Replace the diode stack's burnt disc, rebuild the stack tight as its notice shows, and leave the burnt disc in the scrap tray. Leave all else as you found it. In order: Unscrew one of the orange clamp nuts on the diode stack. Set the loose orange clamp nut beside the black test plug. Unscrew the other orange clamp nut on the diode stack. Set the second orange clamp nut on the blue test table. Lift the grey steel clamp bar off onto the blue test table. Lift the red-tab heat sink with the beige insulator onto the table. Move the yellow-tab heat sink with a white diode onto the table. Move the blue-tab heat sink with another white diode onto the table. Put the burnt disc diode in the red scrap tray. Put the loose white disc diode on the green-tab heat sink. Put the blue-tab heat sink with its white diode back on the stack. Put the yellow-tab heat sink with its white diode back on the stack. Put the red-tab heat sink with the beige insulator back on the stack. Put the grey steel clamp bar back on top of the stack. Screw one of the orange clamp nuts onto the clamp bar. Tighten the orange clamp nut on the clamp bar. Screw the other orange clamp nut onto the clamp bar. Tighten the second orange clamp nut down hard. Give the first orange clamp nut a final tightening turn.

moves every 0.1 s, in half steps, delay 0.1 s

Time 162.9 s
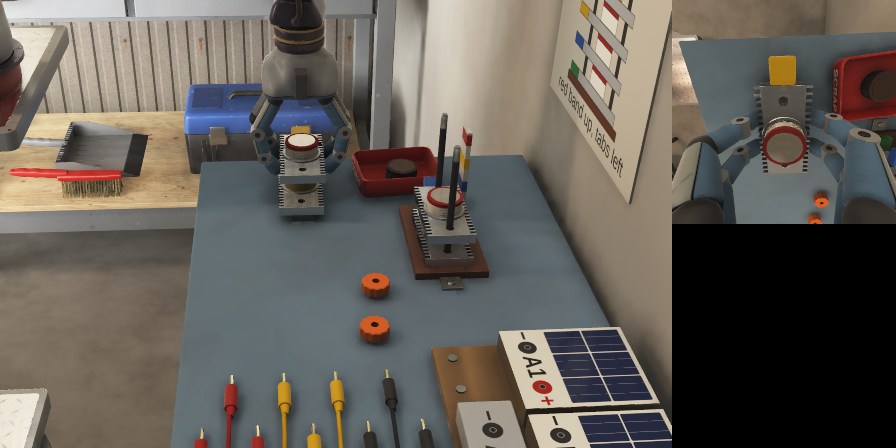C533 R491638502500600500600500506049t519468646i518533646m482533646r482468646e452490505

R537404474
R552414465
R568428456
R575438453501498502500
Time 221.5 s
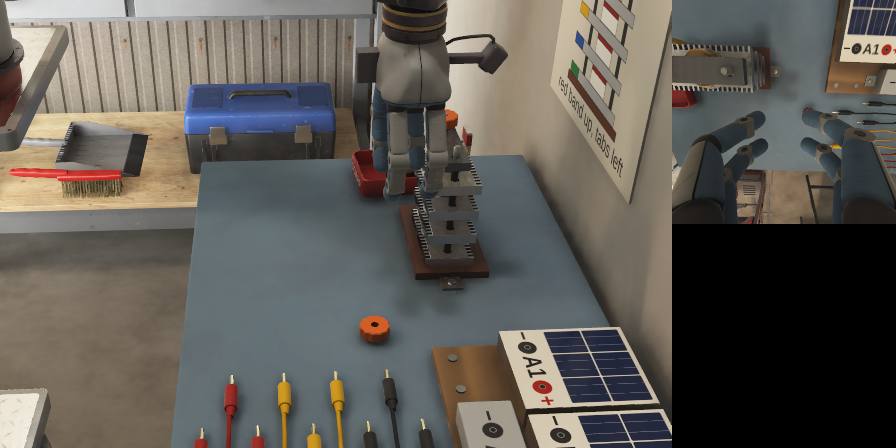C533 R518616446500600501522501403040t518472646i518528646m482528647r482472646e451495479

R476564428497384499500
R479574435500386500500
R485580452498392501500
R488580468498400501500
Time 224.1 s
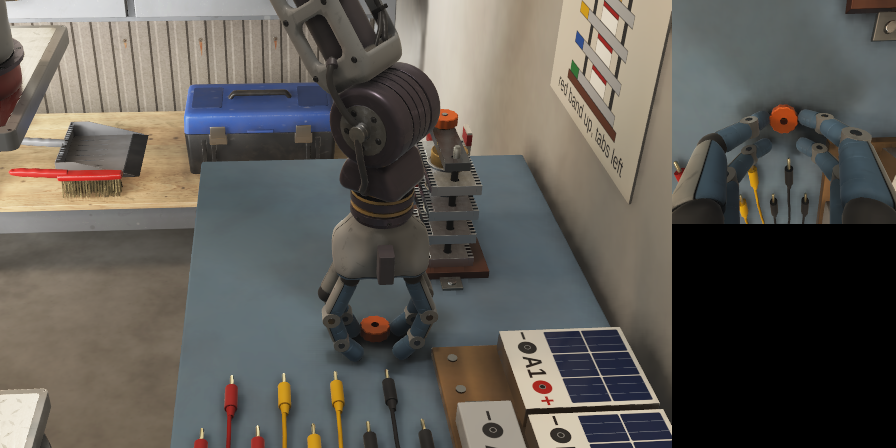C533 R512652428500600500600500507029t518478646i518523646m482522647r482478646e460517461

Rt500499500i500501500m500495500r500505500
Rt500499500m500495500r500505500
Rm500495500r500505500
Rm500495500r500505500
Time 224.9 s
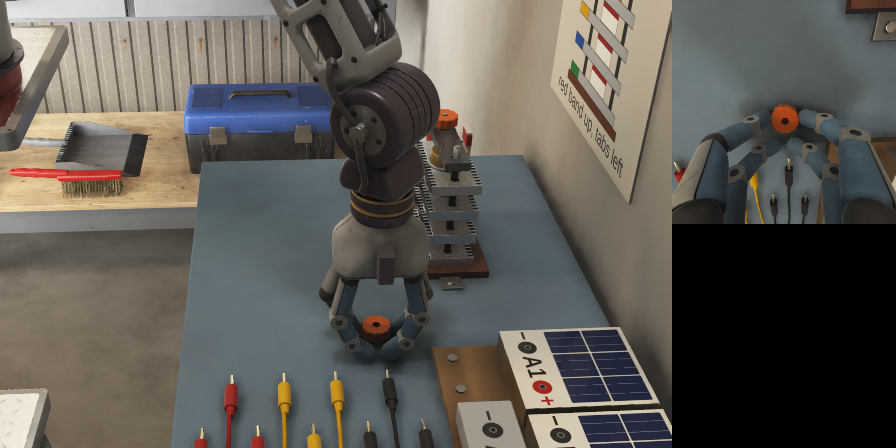C533 R512652428500600500600500507029t518479647i518524646m482510647r482489647e460517461

Rm500495500r500505500
Rt500507498i500491498m500492496r500508496
Rt500502500i500499500m500498499r500502499
Rt500501500i500499500m500497499r500503499
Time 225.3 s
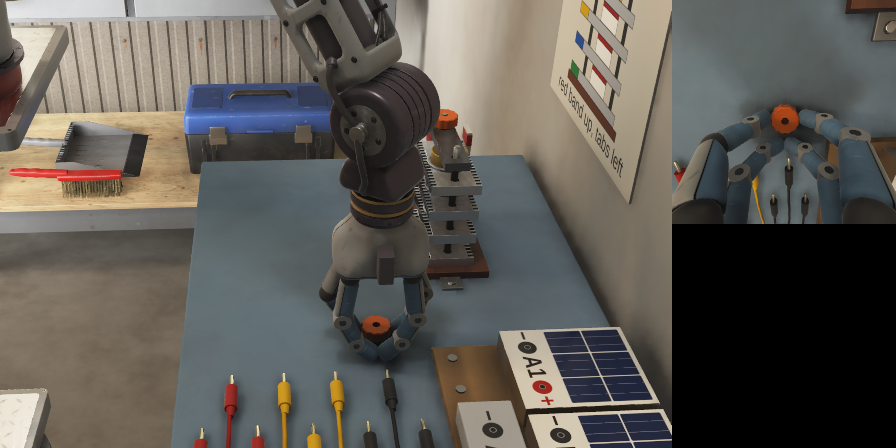C533 R512652428500600500600500507027t518480646i518523646m482506647r482493647e460517461

Rt500507498i500490497m500488495r500512495
Rt500514494i500480493m500479489r500521489
Rt500517492i500476490m500475485r500525485
R500496500t500516493r500525486
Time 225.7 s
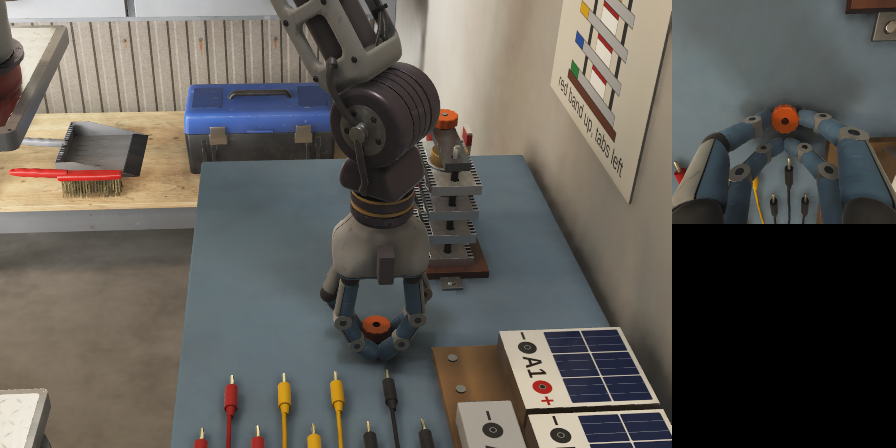C533 R512652428500600500600500507024t518482646i518522646m482505647r482494646e460517461

R500480500500494500500i500476490m500475486
R500460500500484500500
R502438504500456500500i500476491
R506424508500426500500
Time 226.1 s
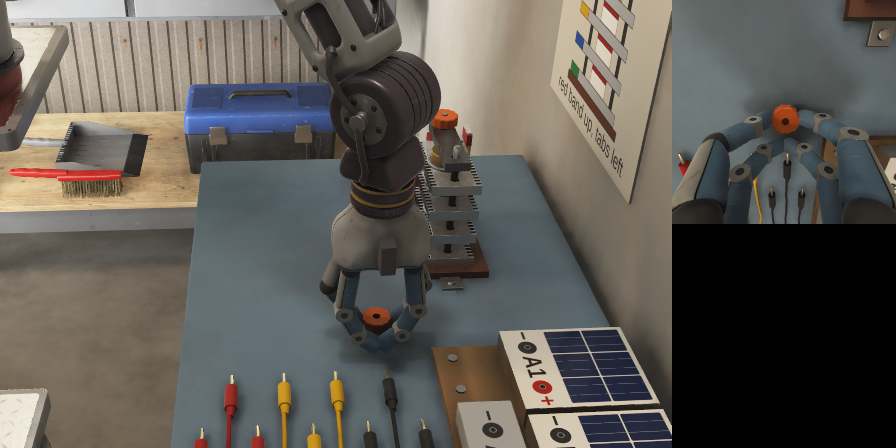C533 R512648428500600500599500512023t518482646i518521646m482505646r482495646e459514462

R513414518498406501500
R517410527498398501500
R522412538501394502500
R528420547501394502500
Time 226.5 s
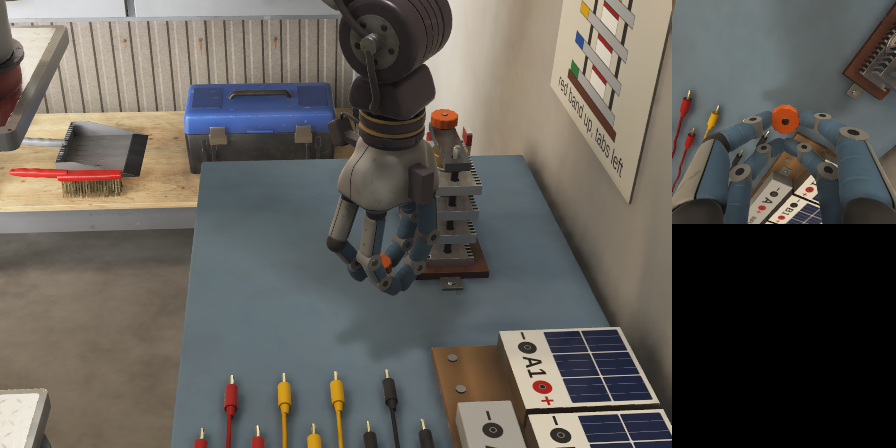C533 R515630432500600499574500567023t518482646i518521646m482505646r482495646e454504468

R535430559500394500500
R541436565500394500500
R543448570500394500500
R546458576500394500500
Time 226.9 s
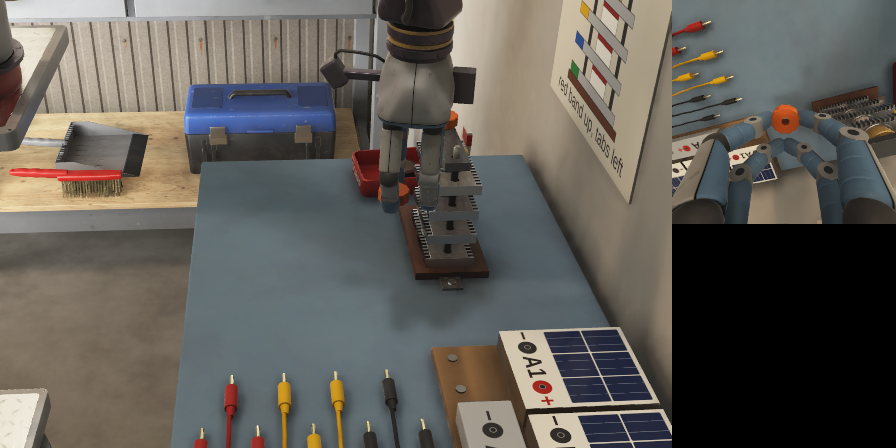C533 R521615443500600500507500600023t518482646i518521646m482505646r482495646e452497477

R549466579500394500500
R549476579500396500500
R543488570500408500500
R535496559500426500500
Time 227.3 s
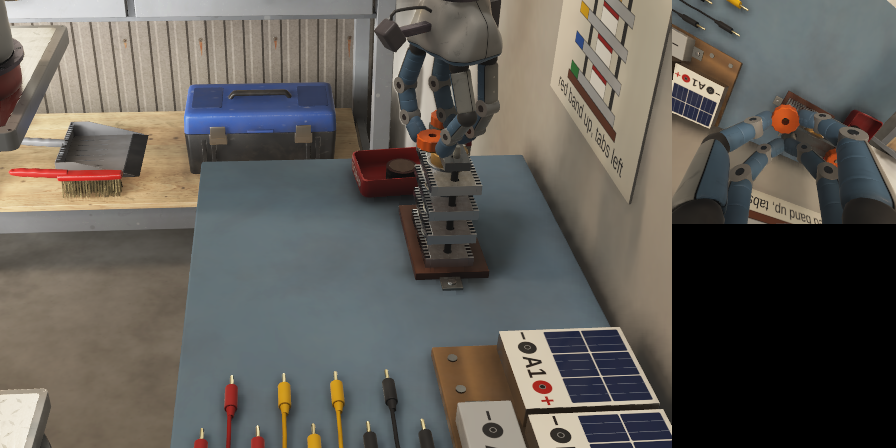C533 R531607459500600500436500577023t518482646i518521646m482505646r482495646e454496486

R524508538500450500500
R511516519500472500500
R503514507
hold
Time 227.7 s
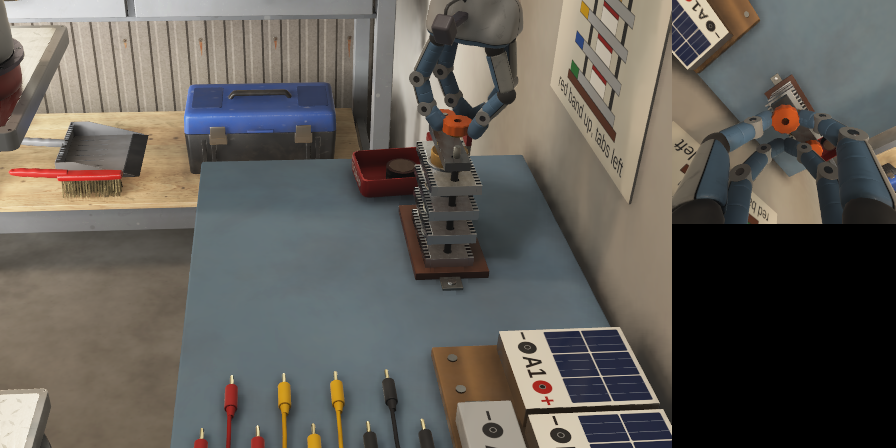C533 R536609468500600500411500546023t518482646i518521646m482505646r482495646e458498490

hold
R499500498500500500500
hold
R501506497
R502512495
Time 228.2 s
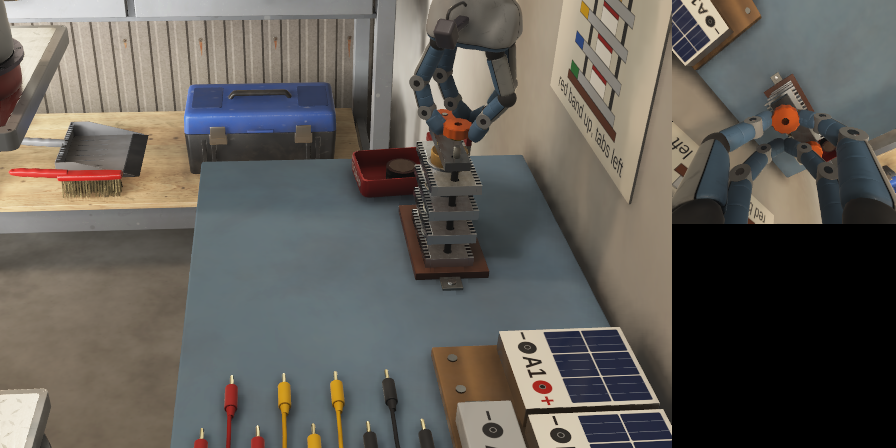C533 R536609468500600500411500545023t518482646i518521646m482505646r482495646e458498490

R502518495
R501518497
R500520500
R500518500
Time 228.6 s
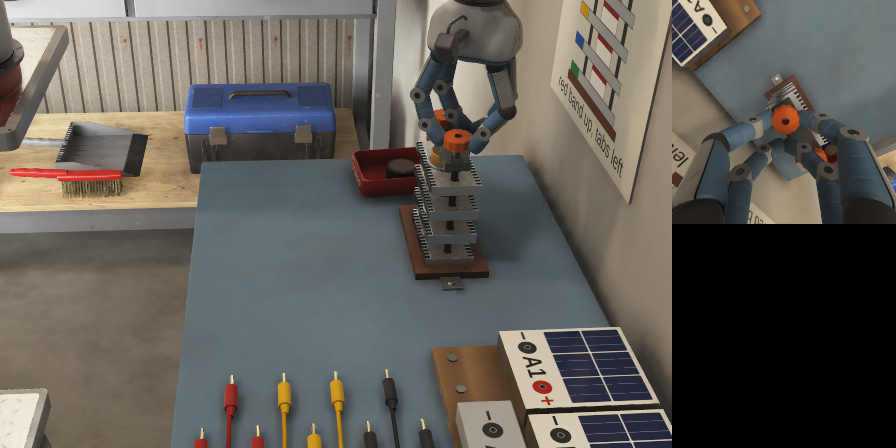C533 R537613467500600500411500545023t518482646i518521646m482505646r482495646e459500489

R500512500
hold
hold
R502502499500516500500
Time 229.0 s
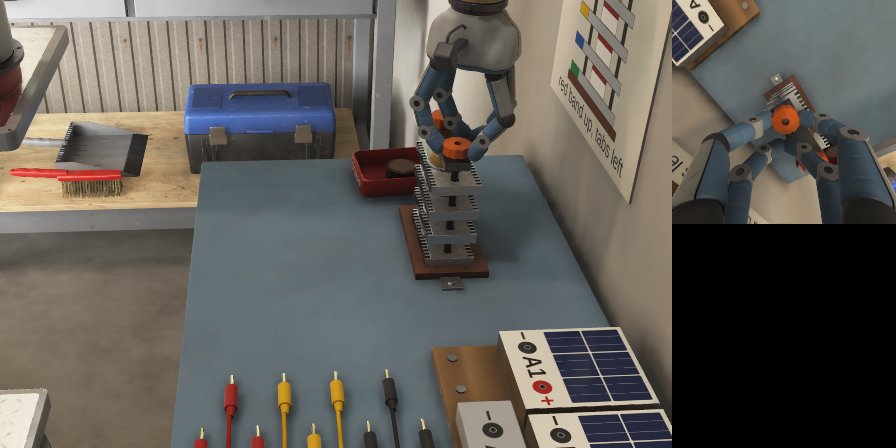C533 R537615468500600500411500545023t518482646i518521646m482505646r482495646e460501489

R502502499500538500500
R505502496500566500500
R507502490500592500500
R509502485502610499500
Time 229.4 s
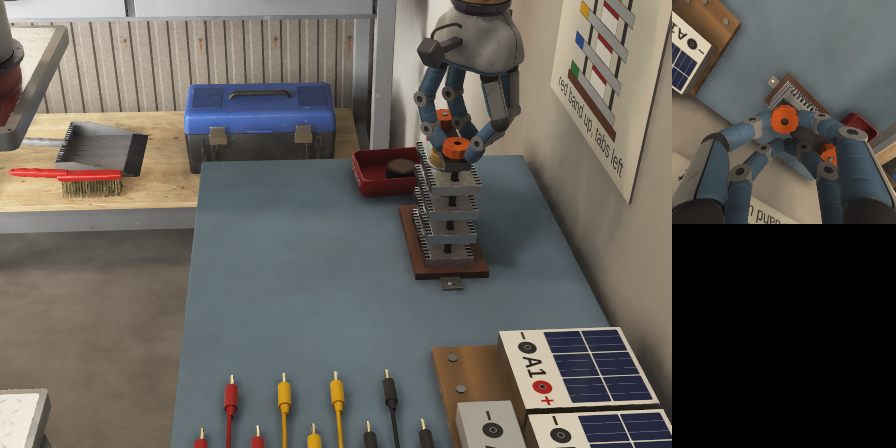C533 R538615467500600500431500573023t518482646i518520646m482505646r482495646e461501489

R506500484502620499500
R502500481500624500500
R500502480500626500500
R496502482500624500500
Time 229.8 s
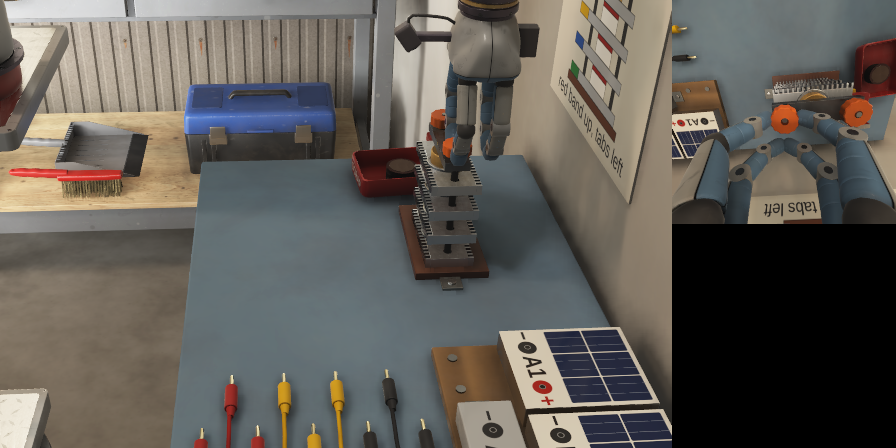C533 R539615463500600500510500600023t518482646i518521646m482505646r482495646e461503487

R493500484500624500500
R489500485499624498500
R485500487501626497500
R483500492502626499500
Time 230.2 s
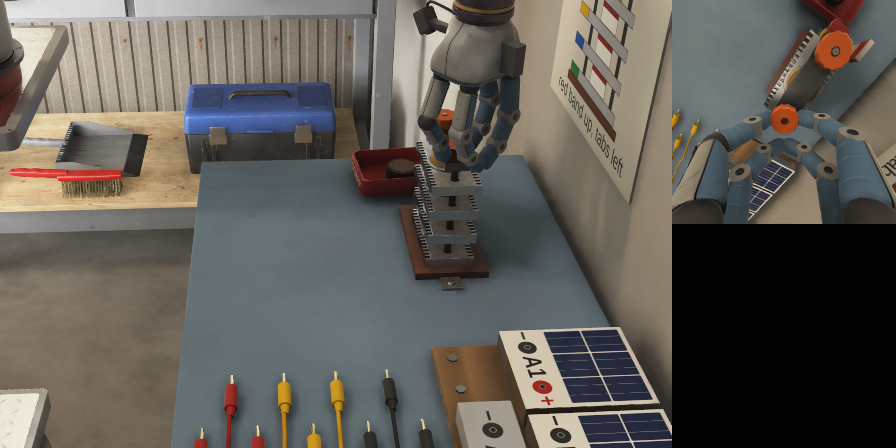C533 R537615460500600500584500555023t518482646i518520646m482505646r482495646e460502486

R482500495500624500500
R482500499500624500500
R484500503500624500500
R485500507500626500500
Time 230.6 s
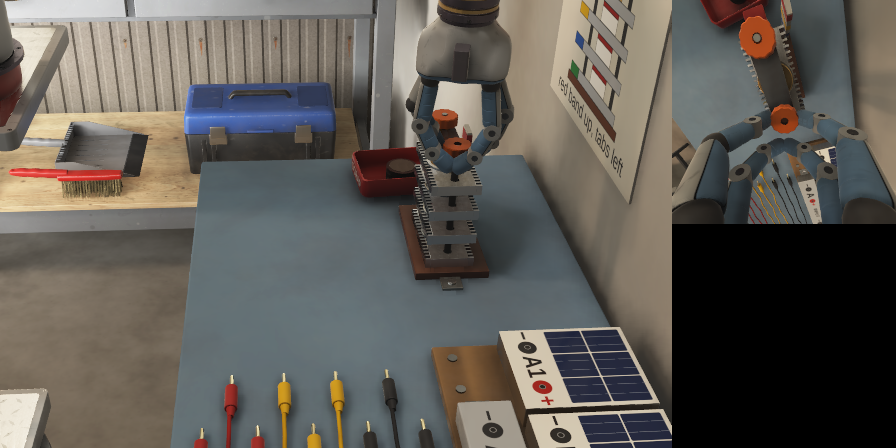C533 R533615460500600500595500469023t518482646i518520646m482505646r482495646e458500485

R486500508500626500500
R488500512500626500500
R491500515500624500500
R497500517500624500500
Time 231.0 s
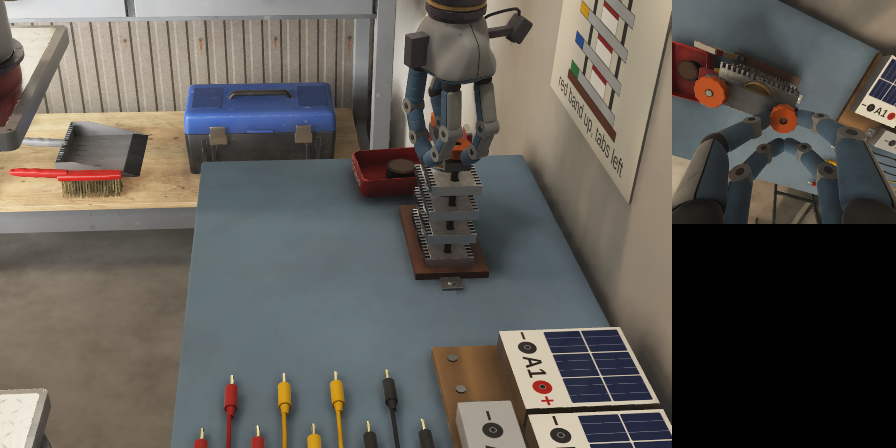C533 R530615463500600500535500406023t518481646i518519646m482505646r482495646e457498486

R499500518500624500500
R503500516500626500500
R507500515500626500500
R510500513500626500500
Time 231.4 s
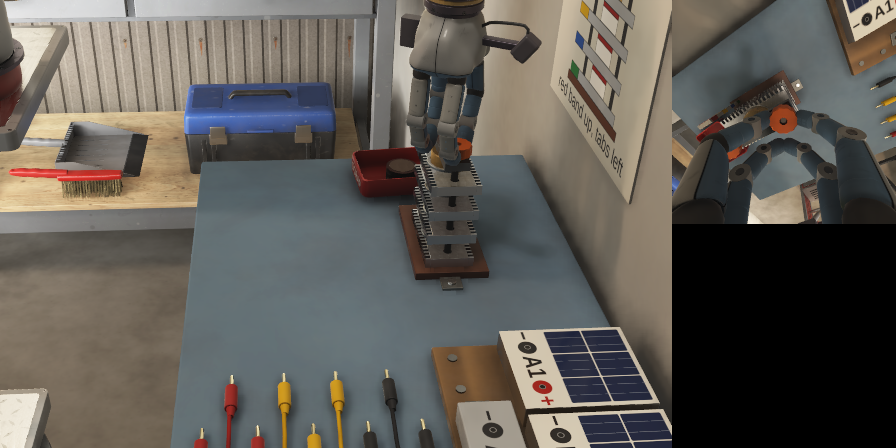C533 R531615466500600500449500414023t518480646i518519646m482505646r482495646e457497488

R514500511500624500500
R516500506500624500500
R517500503502618499500
R512500501500576500500
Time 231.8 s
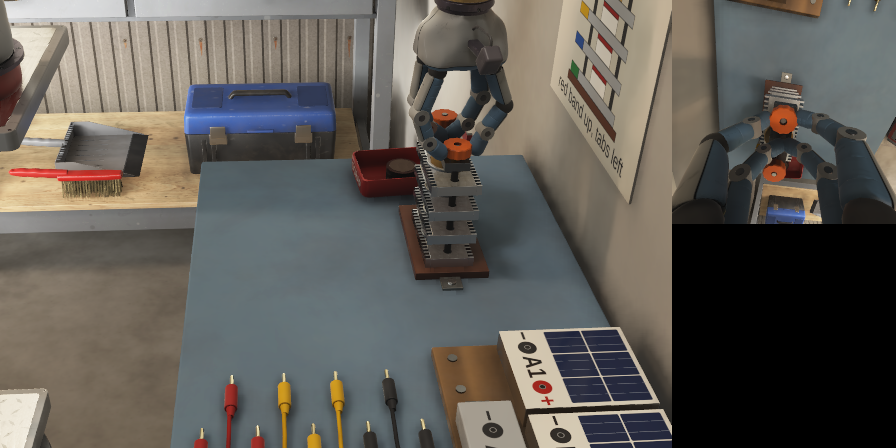C533 R534615468500600500401500485023t518480646i518519646m482505646r482495646e458499489

R504500500500530500500
hold
hold
hold
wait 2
